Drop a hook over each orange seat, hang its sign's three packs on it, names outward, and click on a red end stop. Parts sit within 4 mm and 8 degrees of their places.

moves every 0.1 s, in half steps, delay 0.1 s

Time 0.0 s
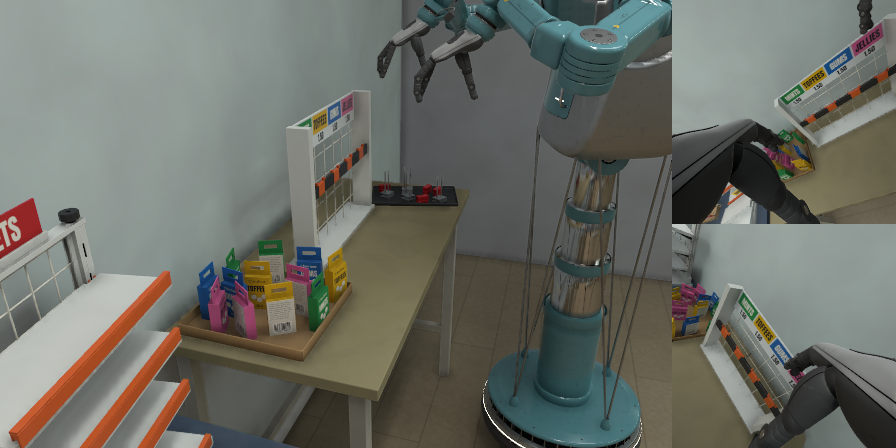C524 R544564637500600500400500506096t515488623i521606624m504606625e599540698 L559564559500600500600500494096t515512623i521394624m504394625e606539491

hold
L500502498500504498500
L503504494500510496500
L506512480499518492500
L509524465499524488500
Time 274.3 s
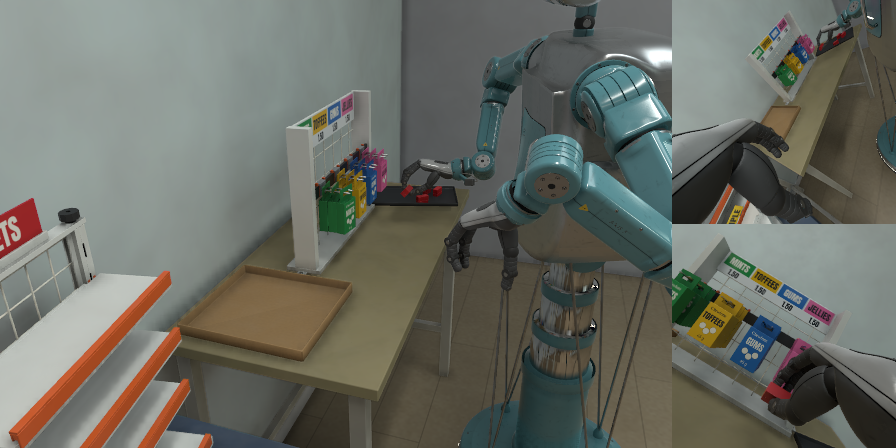C524 R549648639430571500432433529012t515534624i524560625m506561625e619574673 L555610443500600500564500423070t515496625i524411626m507410626e627600422

R483480400509482533500e454560470
R480478402509484533500e451558466
R476476402509484533500
R470474403509488535500
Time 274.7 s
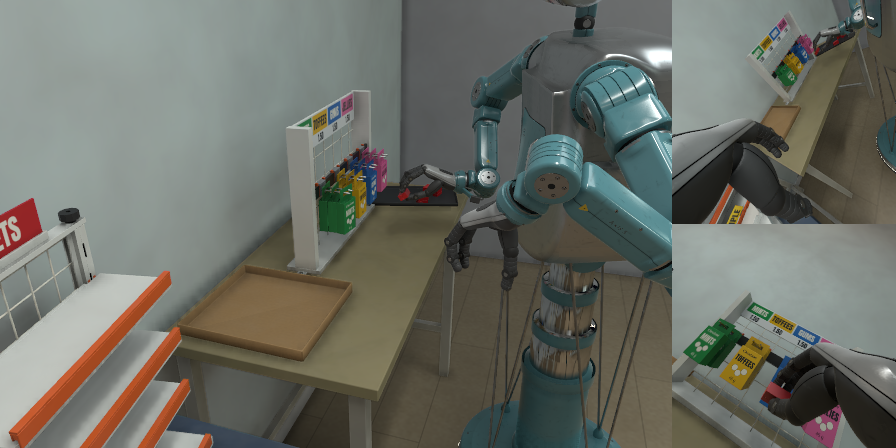C524 R544643617415553495447416515012t515534624i524560625m506561625e610587667 L555610443500600500564500423070t515496625i524411626m507410626e627600422

R466472403509492537500
R462472404507496537500e447558435
R458472406507498537500e444554427
R452470407507502537500
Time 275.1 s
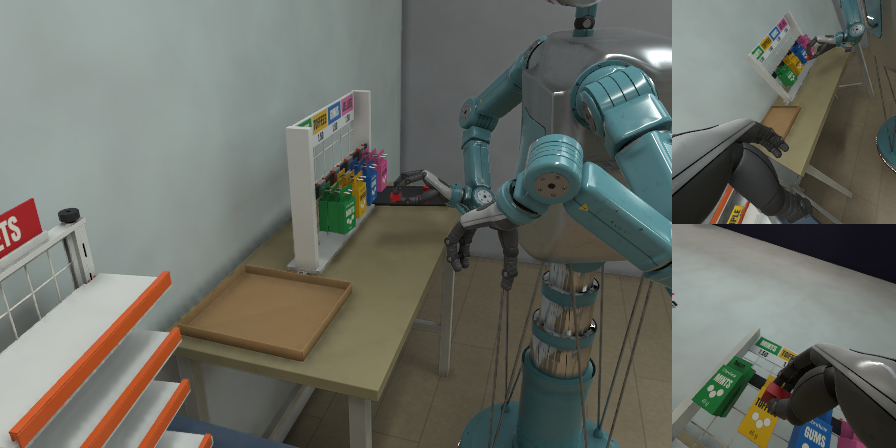C524 R537636597404528493471405508012t515534624i524560625m506561625e600599655 L555609443500600500564500423070t515496625i524411626m507410626e627600422

R448470411507506537500e465552417
R437472422507512533500e467546413
R431478436510516527500e469536413
R435484462509516517500t503515495i499493498e480524434
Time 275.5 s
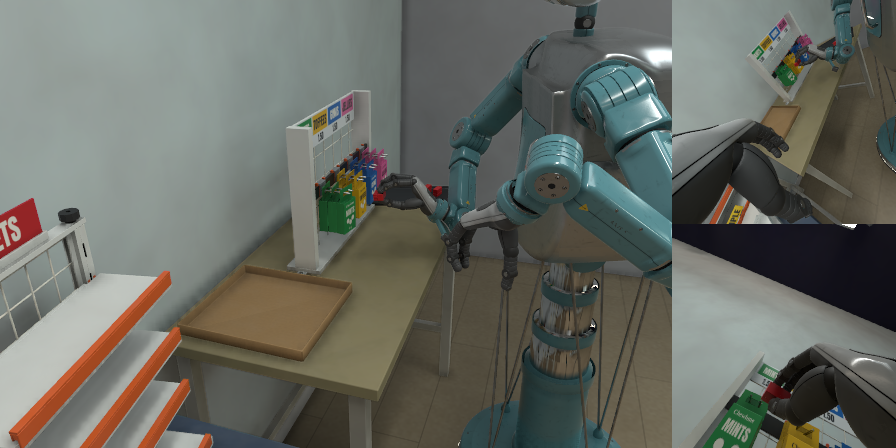C524 R524629579400503501497400503012t515534624i524560625m506561625e591610638 L555610443500600500564500423070t515496625i524411626m507410626e627600422

R447492487505514506500e487514461
R470498501504508500500
hold
hold
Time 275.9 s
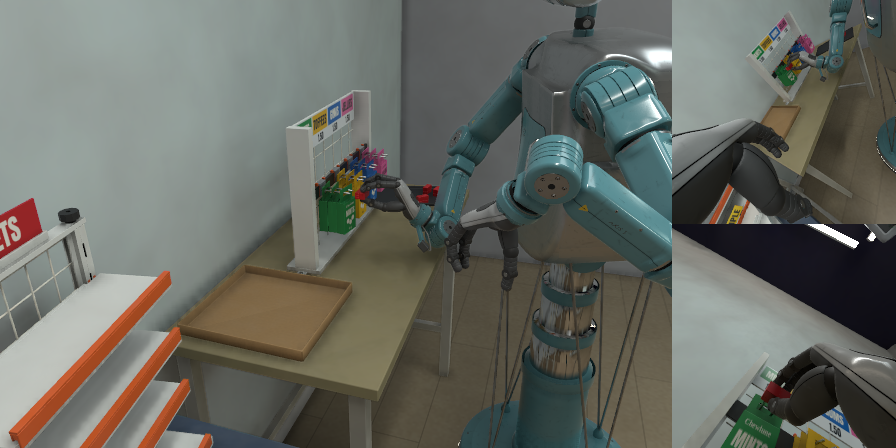C524 R515627577400497509503400499012t516534624i524561625m506561625e587614628 L555610443500600500564500423070t515496625i524411626m507410626e627601422

hold
hold
R494502503502500502500
R485502507505500506500
R483500507
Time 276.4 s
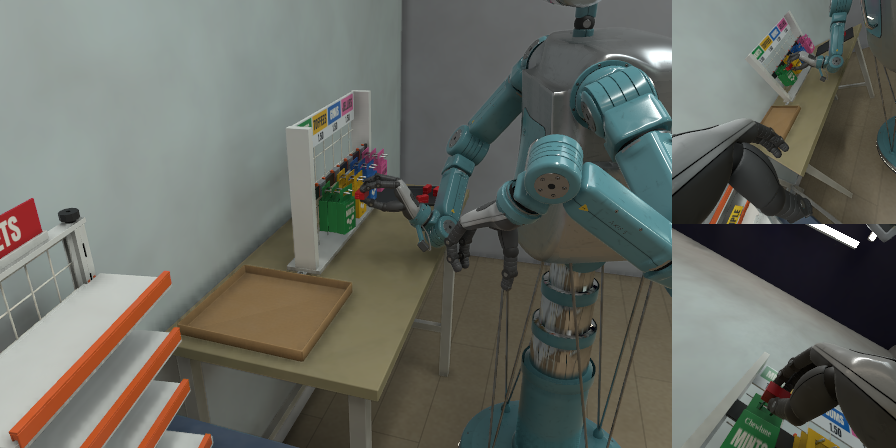C524 R515627577400497509503400499012t516534624i524561625m506561625e587613628 L555610443500600500564500423070t515496625i524411626m507410626e627601422

R488498505504500502500
R490498503
R492500503
R490500503
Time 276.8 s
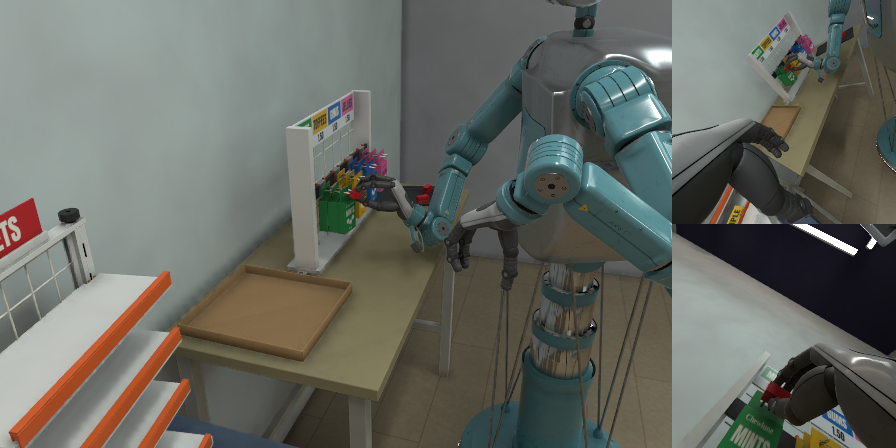C524 R512627578401494509506400496012t516534624i524561625m506561625e586613627 L555610443500600500564500423070t515496625i524411626m507410626e627601422

R490500503
R494500503
R498500502
hold
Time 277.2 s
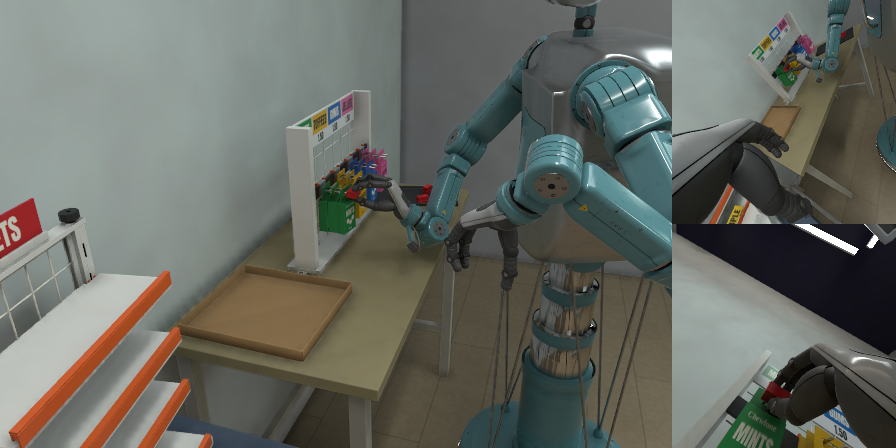C524 R510627579401494509506400496012t516534624i524561625m506561625e585613627 L555610443500600500564500423070t515496625i524411626m507410626e627601422

Rt501515495
Rt501519493i498490497m500491496
R494500501t503531486i497484494m499485493
R488500505t505538480i496480492m499481490
R483500507
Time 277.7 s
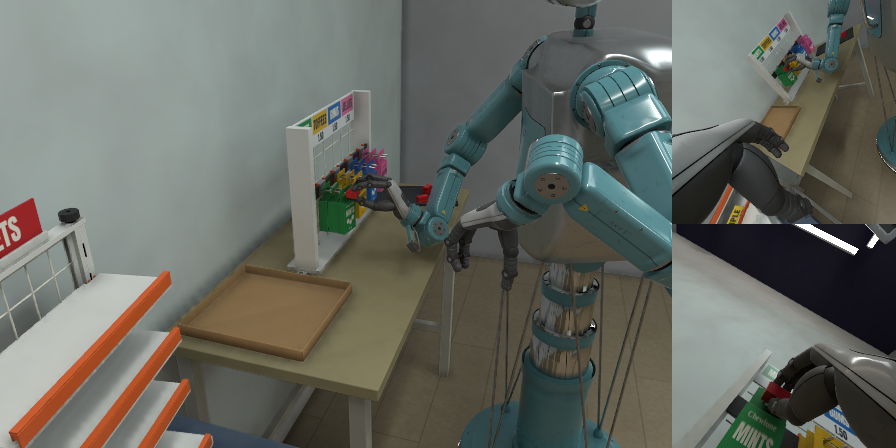C524 R509627579401494509506400496011t516534624i524560625m507561625e585613627 L555610443500600500564500423070t515496625i524411626m507410626e627601422

R477500510i496479492
R473500510t504538480
R469500511500502500500t504537480i496479491m494482491
R469500513
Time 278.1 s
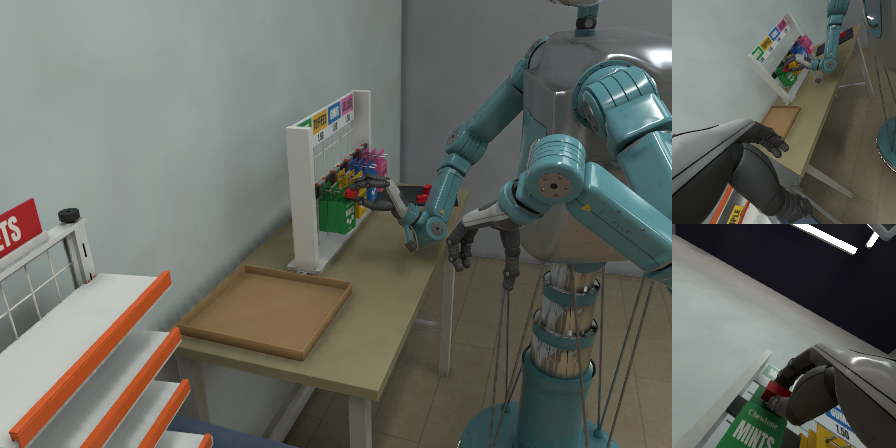C524 R509627579401494508506400496010t517535623i524560626m511560624e585612626 L556609443499600500564500423070t515496625i524411626m507410626e627600422

R469502513
hold
hold
R477502514
R485502511
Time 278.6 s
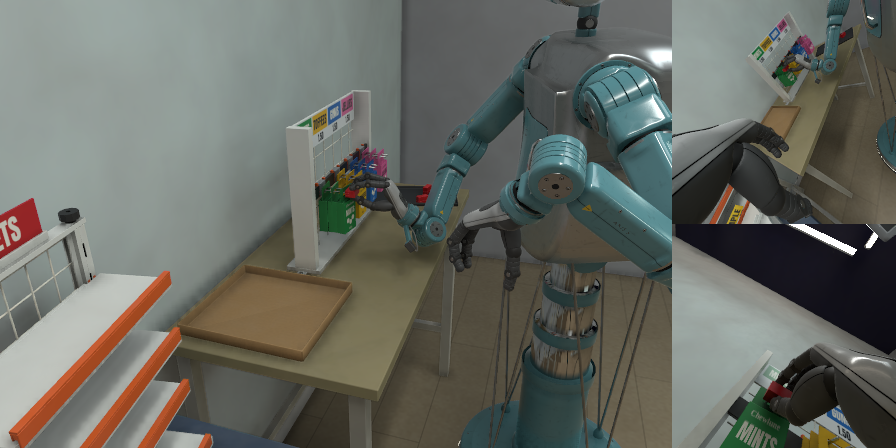C524 R508627578401493507507400496010t514536623i522561626m503561625e585613626 L556609443499600500564501423070t515496625i524411626m507410626e627601422

R493502507
R499502506
R502500504
R502500502
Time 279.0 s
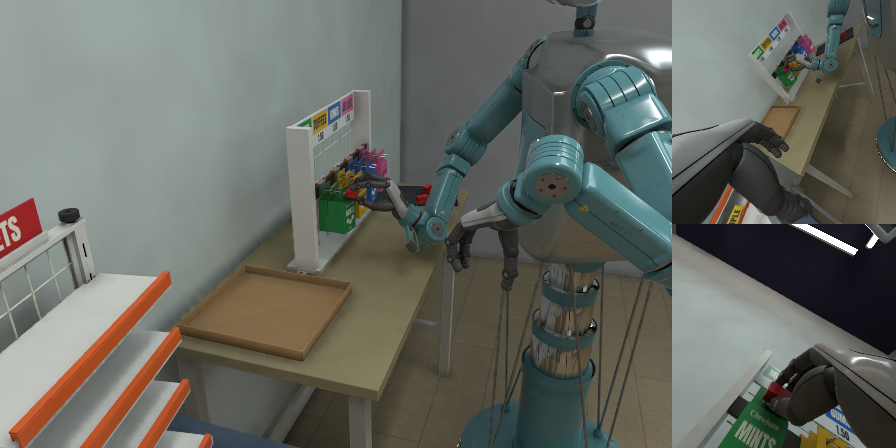C524 R509627579401494508506400496010t514536623i522561626m502561625e585613626 L555610443500600500564500423070t515496625i524411626m507410626e627601422

R502500500
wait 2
Rt503520492i499489496m502490495
Rt500501500i500499500m500499500
Rt500499500i500501500m500501500
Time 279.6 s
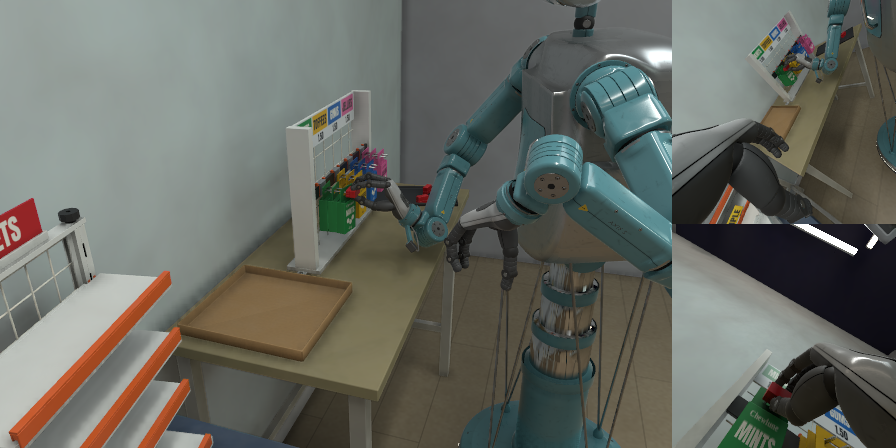C524 R509627579401494509506400496010t514535623i522561626m503561625e585613626 L555610443500600500564500423070t515496625i524411626m507410626e627601422

Rt500499500i500502500m499502500
Rt500499499i500502499m499502499
Rt500499500i500503500m499502500
Rt501491500i500507500m501508500
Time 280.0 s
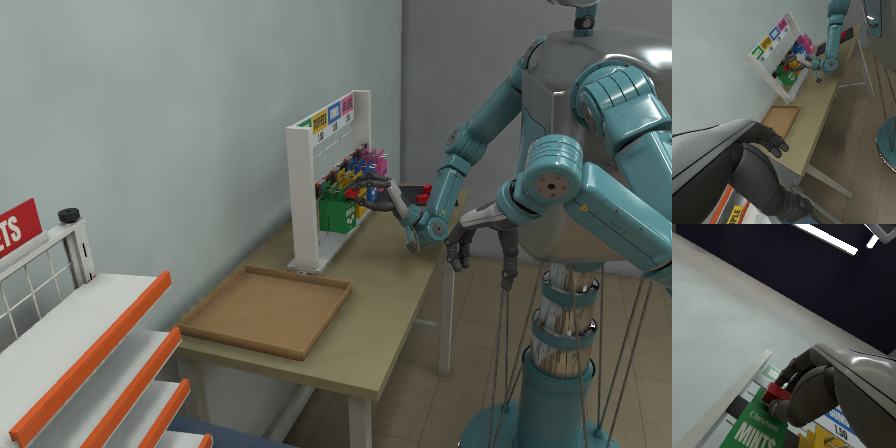C524 R509627579401494509506400496016t514532624i522563626m502563625e586613626 L555610443500600500564500423070t515496625i524411626m507410626e627601422

Ri501506500m503507500
Rt501494501m503504500
Rt501497501i501501500m503500500
Ri501500500
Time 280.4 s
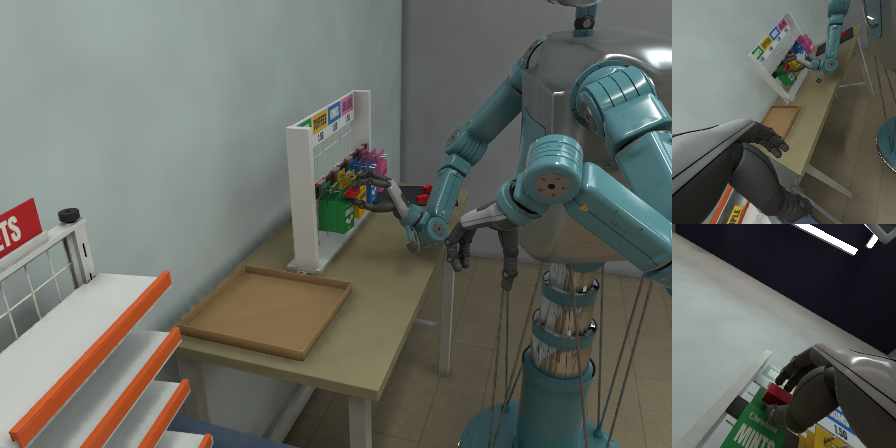C524 R509627579401494509506400496030t514525624i523569625m504570625e586613626 L555610443500600500564500423070t515496625i524411626m507410626e627601422

hold
hold
Rt500501500
hold
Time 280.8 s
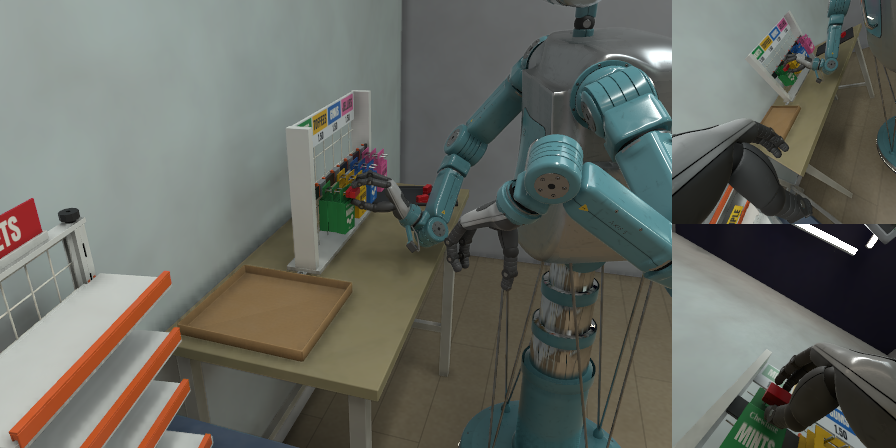C524 R509627579401494509506400496031t515524625i524569625m506569625e586613626 L555610443500600500564500423070t515496625i524411626m507410626e627601422

hold
R523500492
R545502486498500498500
R559504491493502491500
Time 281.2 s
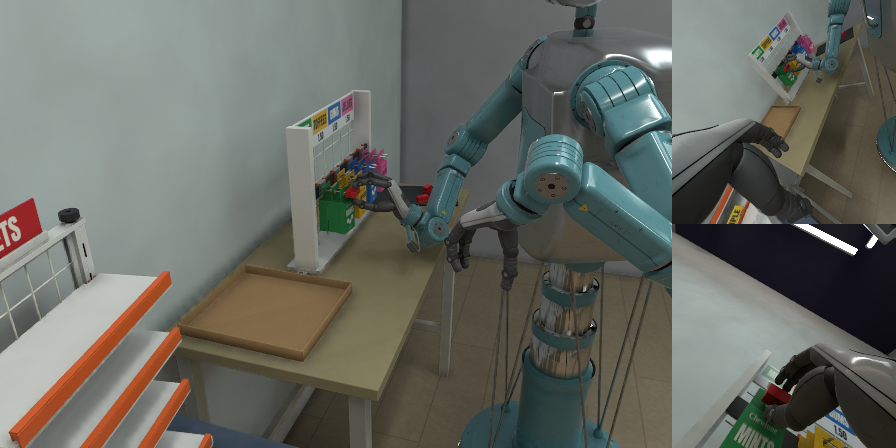C524 R511627578401494509506400496030t515524625i524569625m506569625e586613627 L555610443500600500564500423070t515496625i524411626m507410626e627601422

R562510503485504485500
R551516533482510478500
R539522560480514474500e551504541
R527524577480518472500
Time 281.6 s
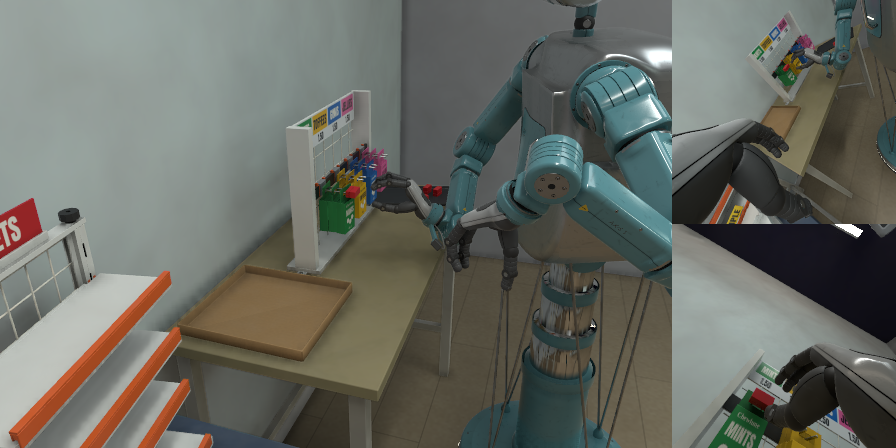C524 R523629580401505513495400505030t515524625i524569625m506569625e594615632 L555610443500600500564500423070t515496625i524411626m507410626e627601422

R525524584481520470500
R523522586483520470500
R525520586484520473500
R525516586484522473500
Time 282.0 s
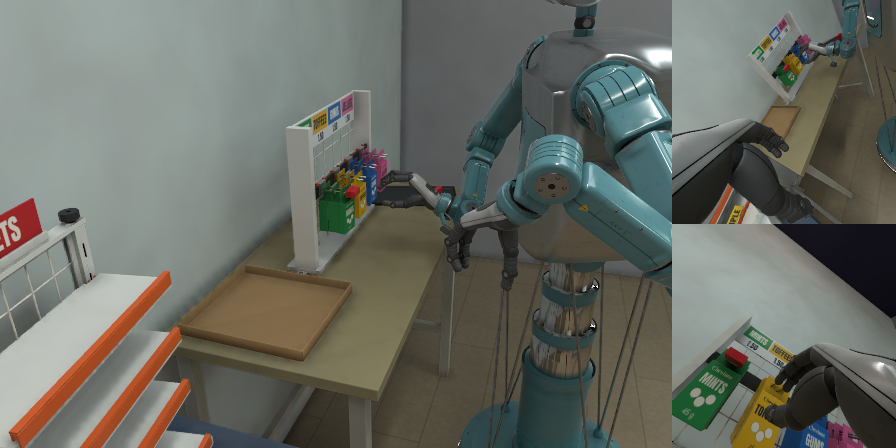C524 R529635597407529523476405521030t515524625i524569625m506569625e604613642 L555610443500600500564500423070t515496625i524411626m507410626e627600422

R527516587483522470500e528468549
R527514587483522470500
R527512585483520470500
R529510585483520470500
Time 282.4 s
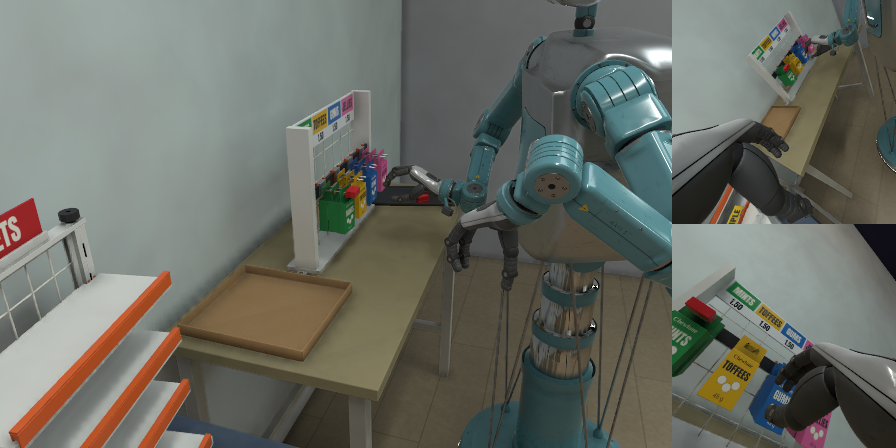C524 R535640616420551532461416537030t515524625i524569625m506569625e610607653 L555610443500600500564500423070t515496625i524411626m507410626e627600422

R531510585483520470500
R531510583482520472500e522444546
R533508583482520472500e520438544
R535506585480520472500e522430542
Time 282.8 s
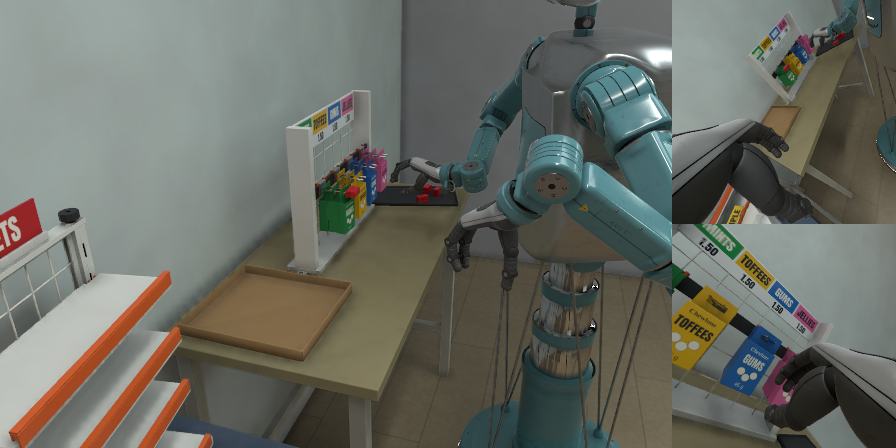C524 R542643634438571533451431554030t515524625i524569625m506569625e617596663 L555610443500600500564500423070t515496625i524411626m507410626e627601422

R537508584478520472500
R537508584478520474500
R537508584478520474500
R537508584476520474500
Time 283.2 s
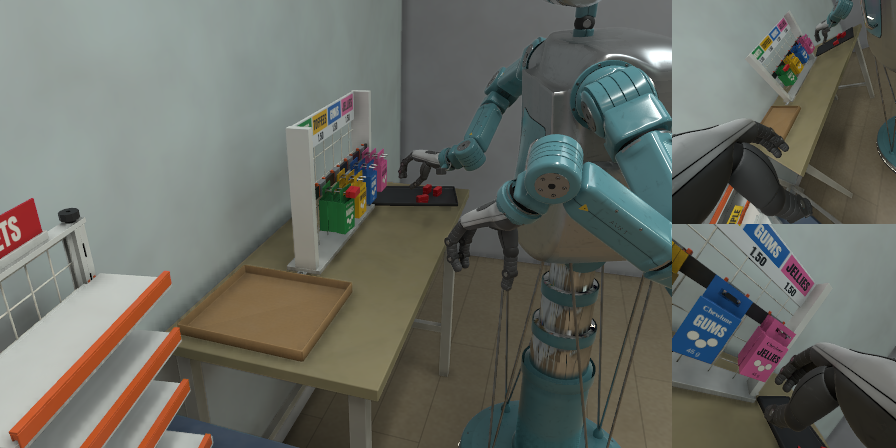C524 R550645652458586529448451570030t515524625i524569625m506569625e622580671 L555610443500600500564500423070t515496625i524411626m507410626e627600422

R537510584474520474500
R537514584474520476500
R533520581476520476500
R530530575476520476500
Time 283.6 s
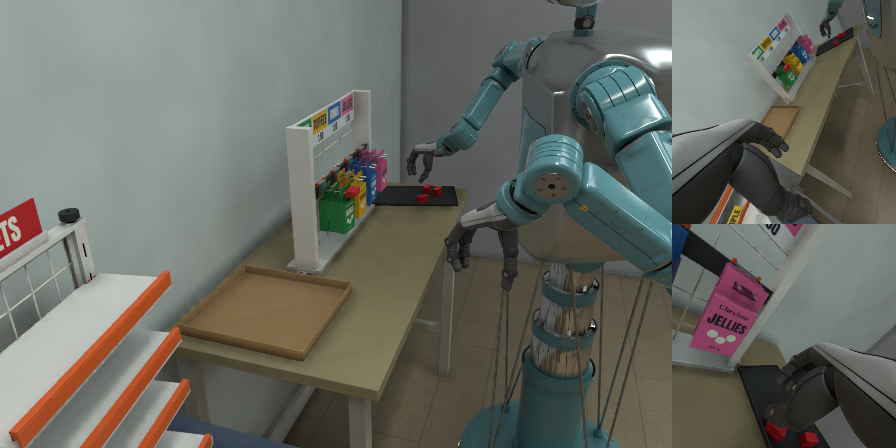C524 R559648669478596517452475584030t515524625i524569625m506569625e627563676 L555610443500600500564500423070t515496625i524411626m507410626e627601422

R523538564478520476500
R512542541484514481500
R504540520487508485500
R501526508493504491500
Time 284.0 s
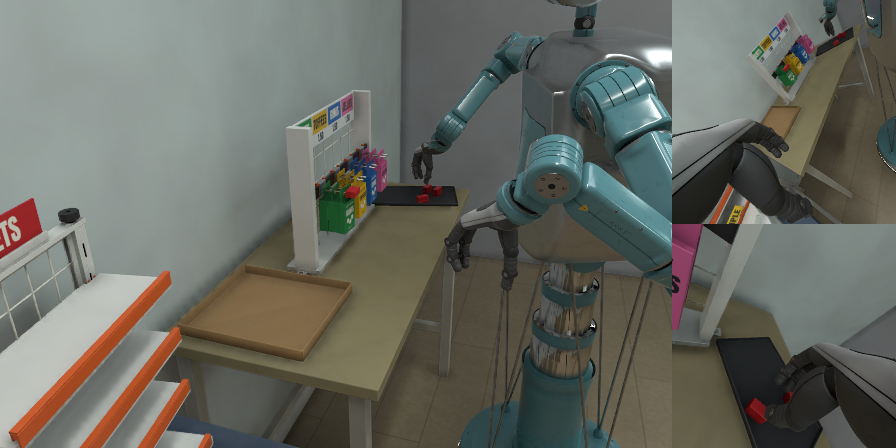C524 R565655682496600503461496592030t515524625i524569625m506569625e628559676 L555610443500600500564500423070t515496625i524411626m507410626e627601422

R500508502498502496500
R500500500
hold
R500504500
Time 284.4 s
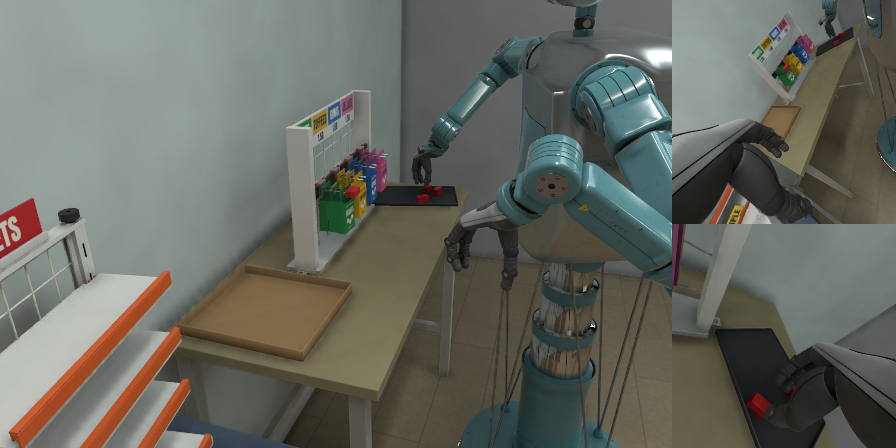C524 R565659683500600500463500593030t515524625i524569625m506569625e627562676 L555610443500600500564500423070t515496625i524411626m507410626e627600422

R500516500
R502532502502500500500
R502542502
R500546502t500504500i500497500m500498500
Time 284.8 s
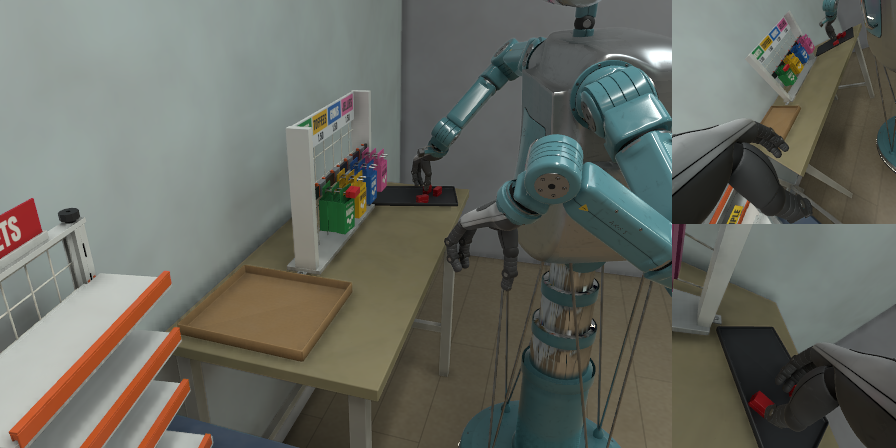C524 R565662683500600500463500593030t515524625i524569625m506569625e626564675 L555610443500600500564500423070t515496625i524411626m507410626e627600422

R500540500t500503499i500499500m501500500
R500532500t501508498i500497499m500497499
R500518500t500502500i500497500m500497500
Rt500504500m500498500
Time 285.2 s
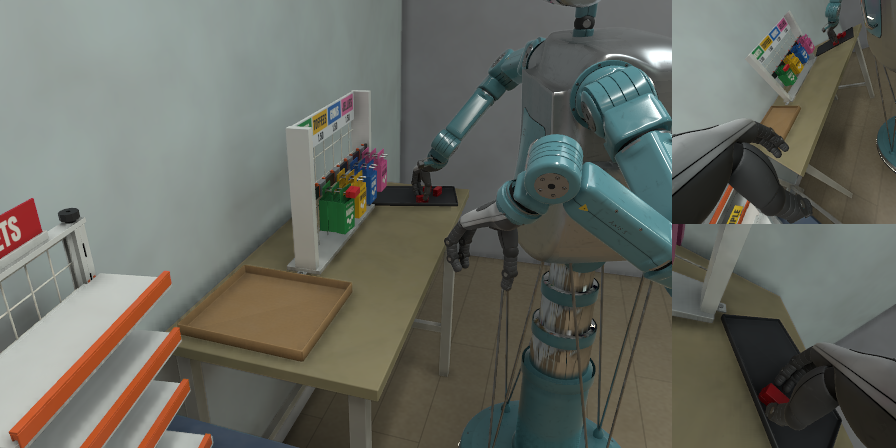C524 R565670683500600501463499593024t515528624i524567625m507568625e624571674 L555610443500600500564500423070t515496625i524411626m507410626e627600422

Rt500508498i500496499m500497499
Rt500502500i500497500m500497500
Rt500501501i500496501m500496501
Rt500496501i500502501m500502501
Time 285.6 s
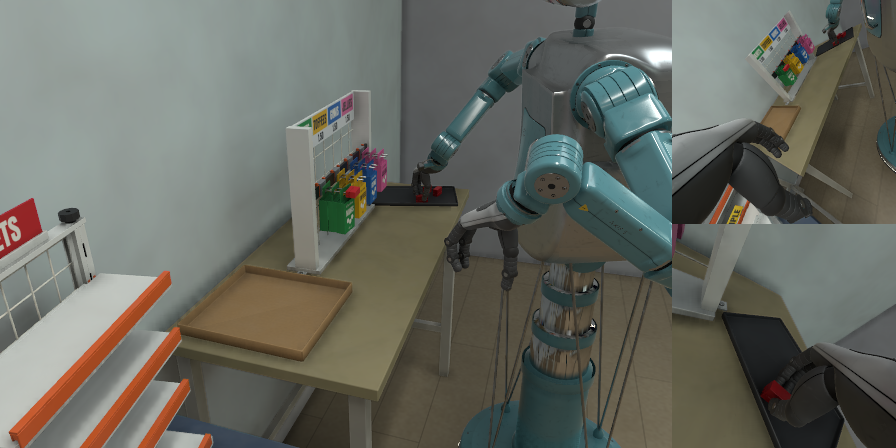C524 R565671683500600501463499593015t516534623i524564625m506565624e624572674 L555610443500600500564500423070t515496625i524411626m507410626e627600422

Rt500504499i500499499m500500499
Rt501510497i499497498m500497498
Rt501517495i499491497m500491497
Rt501514496
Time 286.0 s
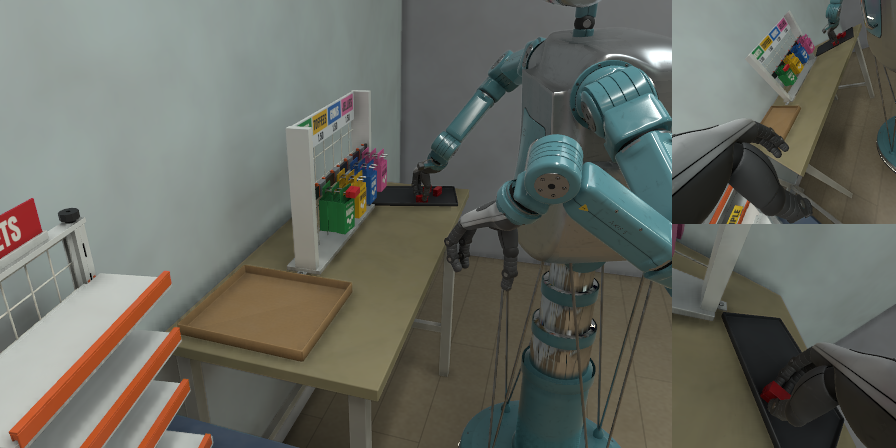C524 R565671683500600501463499593014t515534624i524563625m506564624e624572674 L555610443500600500564500423070t515496625i524411626m507410626e627600422

hold
hold
hold
R500480500
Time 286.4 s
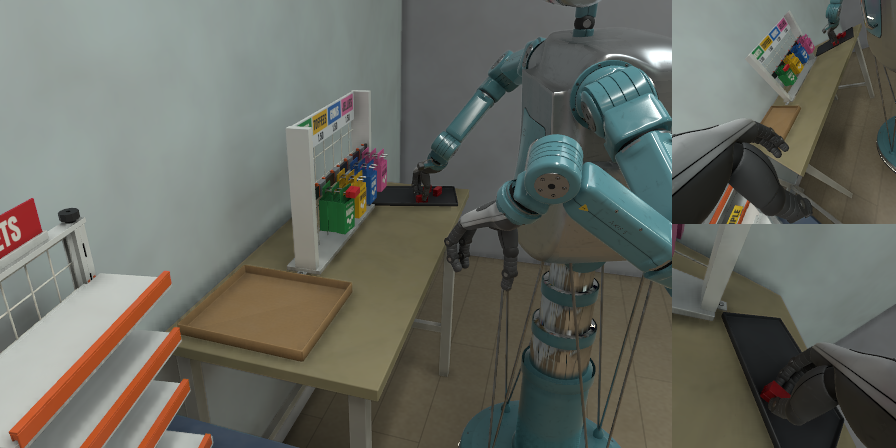C524 R565671683500600501463499593012t516535624i524562625m507562625e624572674 L555610443500600500564500423070t515496625i524411626m507410626e627600422

R500458498502500500500
R501442492510494505500
R501436484517488510500
R500440472523484516500
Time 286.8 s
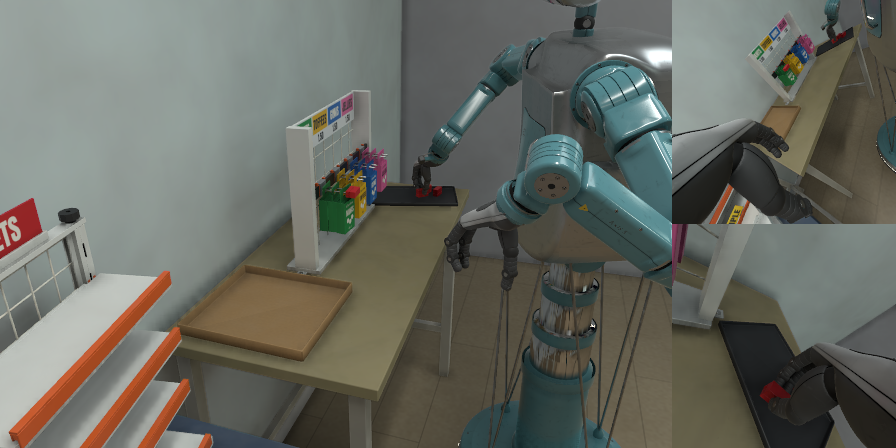C524 R565664683499600504462496592012t515535624i524562625m507562625e626566675 L555610443500600500564500423070t515496625i524411626m507410626e627600422

R499448460524482520500
R494456451524482524500
R491464445522482526500
R487472441519480530500
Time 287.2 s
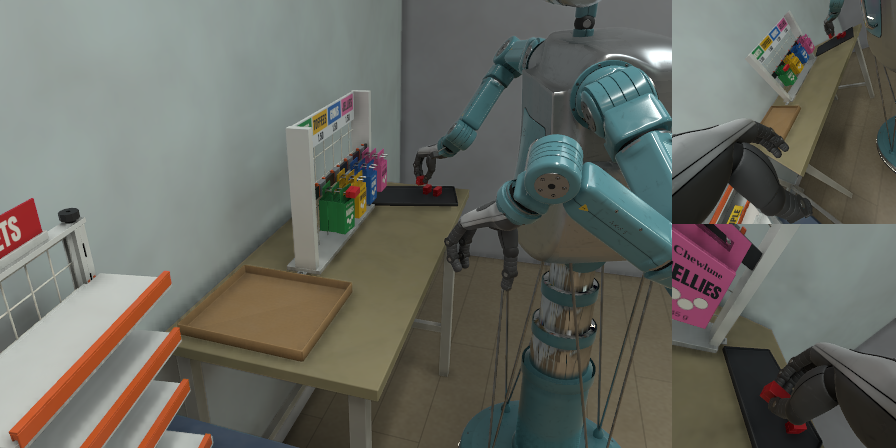C524 R564652676483597520453475584012t515535624i524562625m507562625e628562676 L555610443500600500564500423070t515496625i524411626m507410626e627600422

R483478438519480530500
R479482438517480530500
R477486438517480530500
R475488438517480532500e487558485
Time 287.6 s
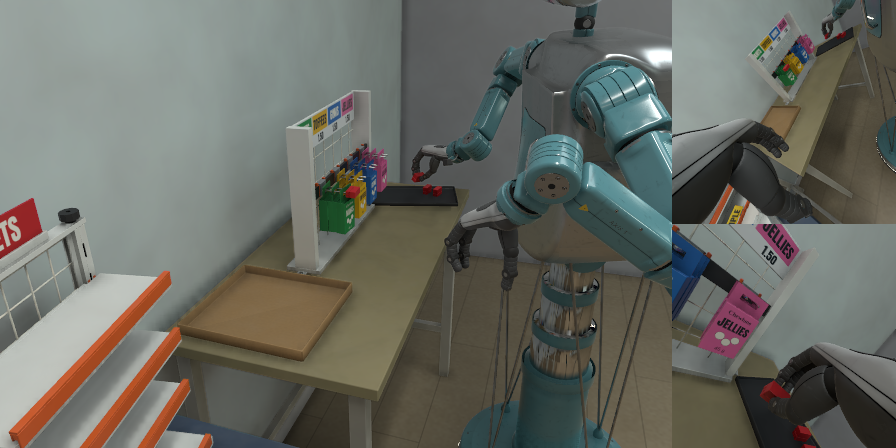C524 R560646663460587529449453572012t515535624i524561625m507562625e627570674 L555610443500600500564500423070t515496625i524411626m507410626e627600422

R471488437517482532500
R468490435517482530500
R468492431519482530500
R466492429521482530500
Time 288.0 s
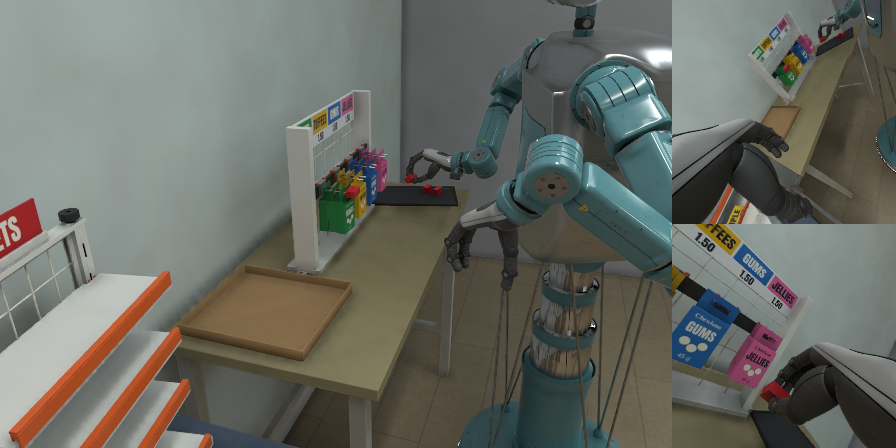C524 R553643650438572532453434558012t515535624i524561625m507562625e625583670 L555610443500600500564500423070t515496625i524411626m507410626e627601422

R462490426523484530500
R462488424524486528500
R463488420526488528500
R463484414526490528500
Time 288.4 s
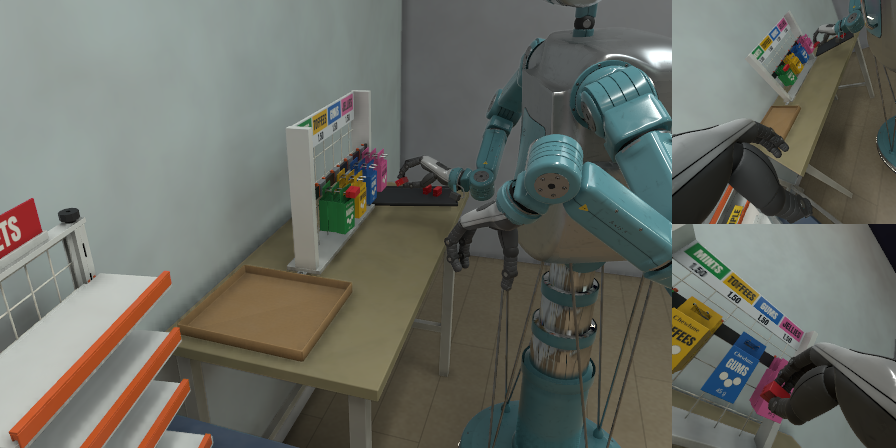C524 R545640634421551534463416540012t515535624i524561625m507562625e621598662 L555610443500600500564500423070t515496625i524411626m507410626e627601422

R464480410528492529500
R464476409528494529500e480560432
R466474411528496527500e484556428
R465472419526496526500
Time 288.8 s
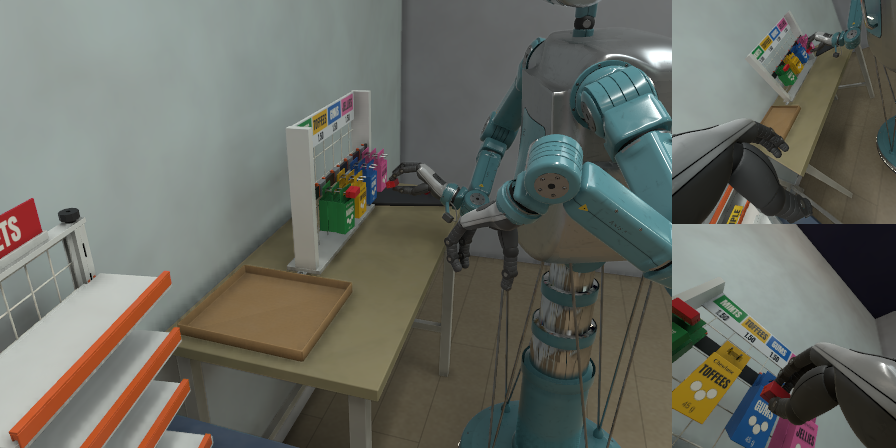C524 R536635616411526537481404520012t515535624i524561625m507562625e615611649 L555610443500600500564500423070t515496625i524411626m507410626e627600422

R458470428526494526500
R456478454520494522500
R459486482513494515500
R474494498507494509500
